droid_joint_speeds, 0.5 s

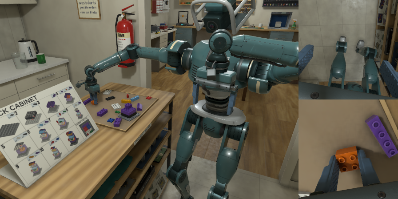R joints 92 92 -113 66 -81 70 -22, 300 -689 29, 0 0 -100, -10 -100 0, 30. L joints 118 40 -93 108 -64 98 -110, 393 140 302, 0 0 -100, 0 -100 0, 110. Torso joints 428. Base. Camera 989 372 613, -69 -58 -43, -64 77 -1

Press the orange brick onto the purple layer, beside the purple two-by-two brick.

[0.25, 0.33, 0.09, 0.93, -0.37, 0.28, 0.56, 1.00, 0.00, 0.00, 0.00, 0.00, 0.00, 0.00, 0.00, 0.00, 0.002, 0.000, 0.000, 0.000]
